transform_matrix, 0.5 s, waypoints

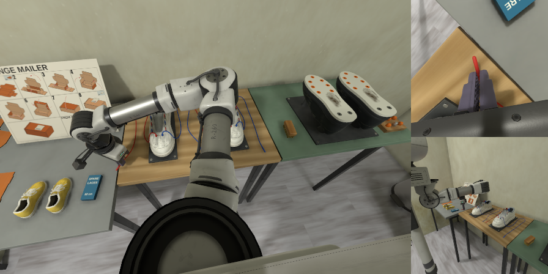R 599 250 43, 6 0 -100, 51 86 3, 4. Base. Head -9 54. Camera 243 -12 617, 59 -10 -80, -16 -99 0
matrix: -0.857 0.512 0.061 0.599 0.513 0.858 -0.003 0.250 -0.054 0.029 -0.998 0.043; gripper: 0.004
base: 0.000 0.000 0.000
head: -0.164 0.935

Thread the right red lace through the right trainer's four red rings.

matrix: 0.074 0.985 0.156 0.620 0.997 -0.074 -0.002 0.225 0.010 0.155 -0.988 0.082; gripper: 0.000
